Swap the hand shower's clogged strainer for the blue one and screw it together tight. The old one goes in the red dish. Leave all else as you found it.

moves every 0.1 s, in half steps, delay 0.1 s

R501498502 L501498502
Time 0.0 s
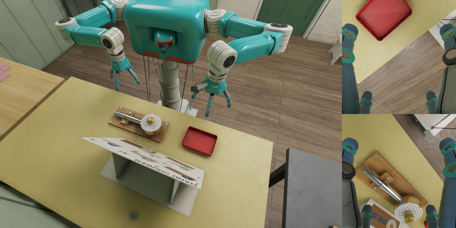C553 R438649414500600501595500469126t500427623i572500623m500572623r428500623e376606451 L536635366500600500405500531126t500573623i573500623m500427623r427500623e594592407

R501492502 L501492502
R499480503e502496499 L501478502e501498497
R499464503e503486501 L499462503e500488496
R501450502e504474500 L499452503e498476497
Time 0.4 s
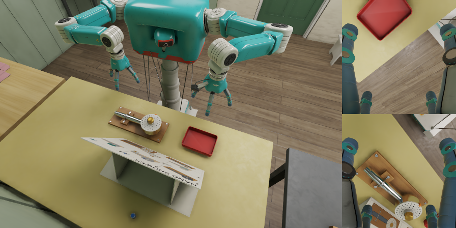C553 R438645414500600501595500469126t500427623i572500623m500572623r428500623e377604451 L536630366500600500405500531126t500573623i573500623m500427623r427500623e593591407

R501448502e504472500 L501448502e495476496
R501458502e504474500 L501456502e498476497
R501458502e503470501 L501458502e499470498
R501454502e503468501 L499456503e499468498
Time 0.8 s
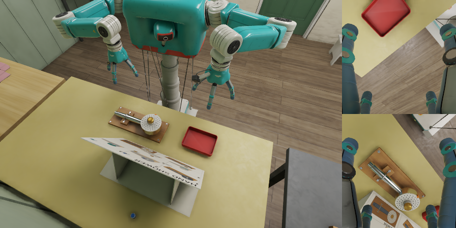C553 R438635414500600501595500469126t500427623i572500623m500572623r428500623e377597451 L536621366500600500405500531126t500573623i573500623m500427623r427500623e593585406

R499454503e503468501 L499454503e499468498
R499460503e503470501 L501460502e499470498
R501472502e503478501 L501472502e502478499
Re502494499 Le501496497
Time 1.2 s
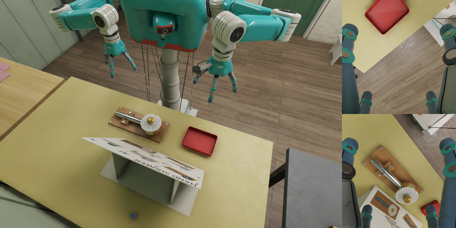C553 R438627414500600501595500469126t500427623i572500623m500572623r428500623e378591451 L536613366500600500405500531126t500573623i573500623m500427623r427500623e593578406

L499496503
hold
hold
hold
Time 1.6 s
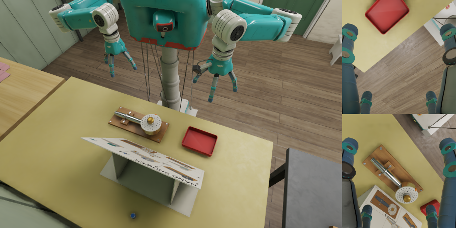C553 R438627414500600501595500469126t500427623i572500623m500572623r428500623e378591451 L536613366500600500405500531126t500573623i573500623m500427623r427500623e592579405

hold
L501496502 B501500506
B503500515
B504500528
R504496502 B506501539
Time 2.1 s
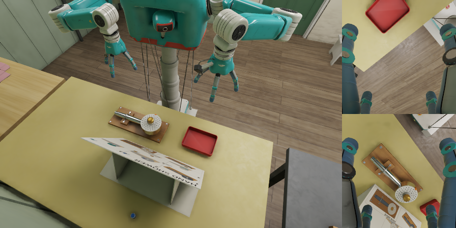C553 R440627412501600501596500472126t500427623i572500623m500572623r428500623e379591446 L539612366500600500404501528126t500573623i573500623m500427623r427500623e596579409

R504496502 L505496504 B508503547
B510505553
B511506559
B512508561
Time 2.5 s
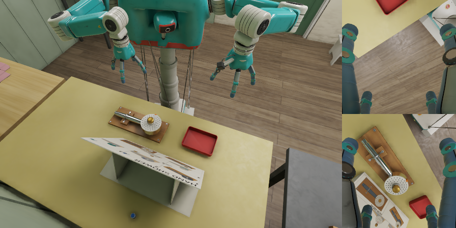C553 R454627402500600501599500488126t500427623i572500623m500572623r428500623e389591422 L559612374501600500401501511126t500573623i573500623m500427623r427500623e608579427

L501498502 B513511559
B514514559
R502498499 B514516560
B515519555
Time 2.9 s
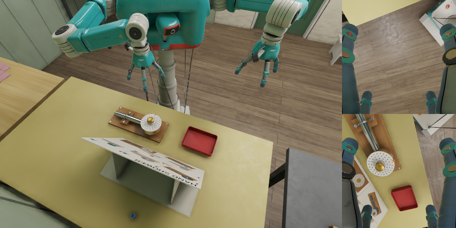C553 R475627391500600501599500512126t500427623i572500623m500572623r428500623e408591395 L584612389500600500401500487126t500573623i573500623m500427623r427500623e620579452

L499496503 B516521551
B515524548
B515525545
B514528536
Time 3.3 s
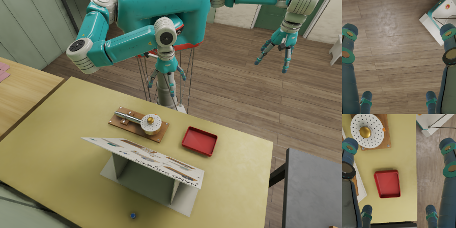C553 R497627384500600501594500534126t500427623i572500623m500572623r428500623e430591374 L604612406500600500406500466126t500573623i573500623m500427623r427500623e625579474

B511530527
R498498501 B509532518
L498496501 B507533509
B505534497
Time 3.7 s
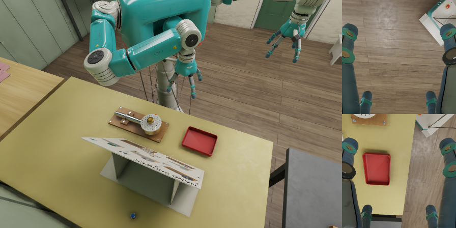C553 R512627382500600501589500546126t500427623i572500623m500572623r428500623e444591364 L615612418500600500411500453126t500573623i573500623m500427623r427500623e626579486

B502535492
R495496503 L497496502
hold
hold
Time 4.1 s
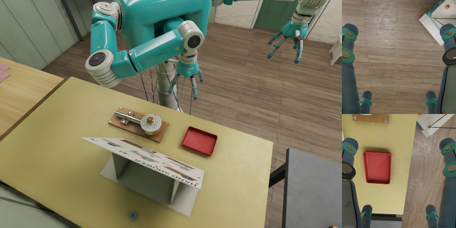C553 R510627381500600501589500545126t500427623i572500623m500572623r428500623e442591365 L614612415500600500411500455126t500573623i573500623m500427623r427500623e626579483

hold
hold
hold
hold
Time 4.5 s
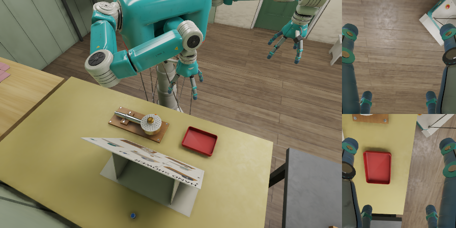C553 R510627381500600501589500545126t500427623i572500623m500572623r428500623e442591365 L614613415500600500411500455126t500573623i573500623m500427623r427500623e626579483

L500496504
hold
R497498502500502500500t500503500i497500500m500497500r503500500 L498498501 B500500500
R494500502500514500500t500512500i489500500m500489500r511500500e492486498
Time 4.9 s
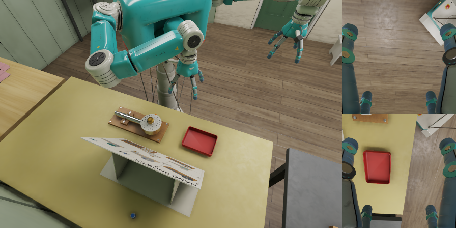C553 R511627381500600501589500545126t500428623i572500623m500572623r428500623e442591364 L614612415500600500411500455126t500573623i573500623m500427623r427500623e626579483

R490502499500532500500i489500500m500488500r511500500e481464496 Le500500500
R480506494500554500500t500510499i490500499m500490499r510500499e470462493
R471510495500572500500t500506499i490500499m500490499r510500499e466484495 L498496504
R462514493500582500500t500505500i489500500m500489500r511500500
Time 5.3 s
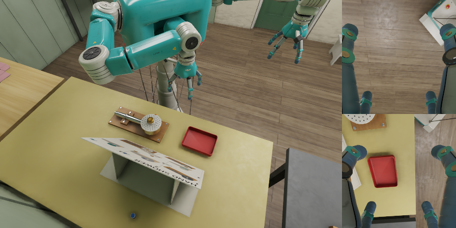C553 R508628380500600501599500515104t500441623i559500623m500559623r441500623e436585363 L614613415500600500411500455126t500573623i573500623m500427623r427500623e626579483

R456520490500584500500t500505500i488500500m500488500r512500500 L498496501
R453522489500582500500t500506500i488500500m500488500r512500500
R450522489500584500500t500507500i495500500m500495500r505500500
R449522490500584500500t500508500i495500500m500496500r505500500
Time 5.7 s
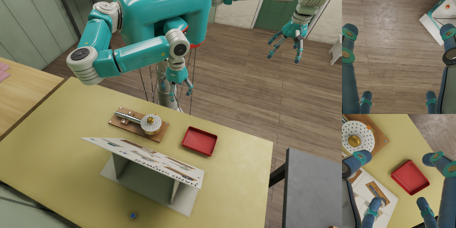C553 R498633377500600501588500453083t500448623i545500623m500545623r455500623e425588363 L614612415500600500411500455126t500573623i573500623m500427623r427500623e626579483

R449522490500582500500t500509500
R449522490500582500500i484500498m500484498r516500498
R449522487498584501500t500501500i499500500m500498500r501500500
R448524488498584501500t500501500m500502500
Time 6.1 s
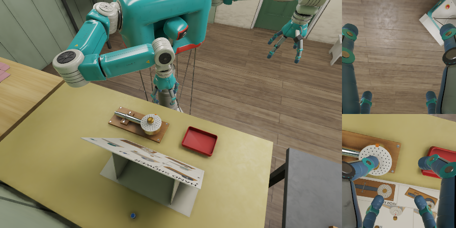C553 R487639375500600501543501410066t500457623i536500623m500537623r464500623e413590364 L614612415500600500411500455126t500573623i573500623m500427623r427500623e626579483

R449524490500582500500e448502511
R450524489499582498500
R453528489499584498500
R457532492500584500500
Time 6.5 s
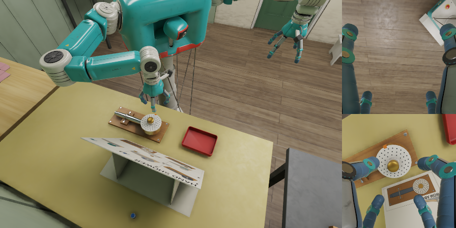C553 R476645372500600500481500402070t500458623i541500623m500541623r459500623e402591367 L614612415500600500411500455126t500573623i573500623m500427623r427500623e626579483

R464532492500582500500e464522514
R472530494500582500500e474524512
R483528496500578500500
R492522498500562500500
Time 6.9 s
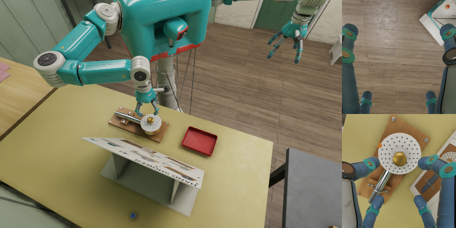C553 R469652370500600500427500432070t500458623i542500623m500542623r458500623e396596369 L614612415500600500411500455126t500573623i573500623m500427623r427500623e626579483

R497516502500540500500
R499508503499520498500
hold
hold
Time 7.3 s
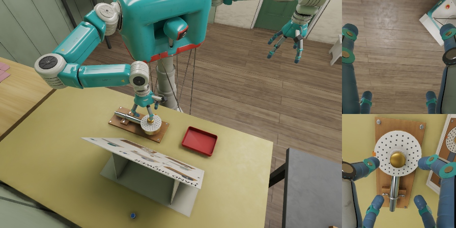C553 R468656370501600500412501453070t500458623i542500623m500542623r458500623e395598370 L614612415500600500411500455126t500573623i573500623m500427623r427500623e626579483

hold
hold
R498496501
R498494501
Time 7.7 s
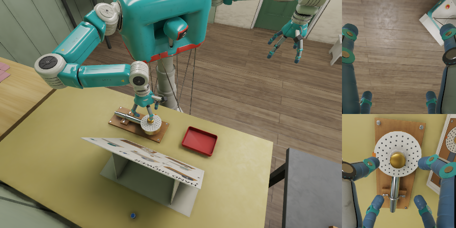C553 R468656370501600500412501453070t500458623i542500623m500542623r458500623e395598370 L614612415500600500411500455126t500573623i573500623m500427623r427500623e626579483

R499494503
hold
hold
R498502501500504500500t500503500i497500500m500497500r503500500
